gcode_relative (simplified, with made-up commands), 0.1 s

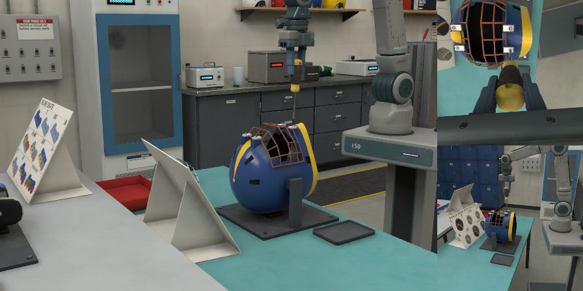R 456 -125 1220, 0 -1 -100, -99 15 -1, 31. Base. Camera 1719 821 1331, -68 -70 -22, -71 70 -1

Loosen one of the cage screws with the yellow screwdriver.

G91 G1 X1.2 Y0.1 Z0.3 A0.3 B-0.1 C-11.1 S21.4
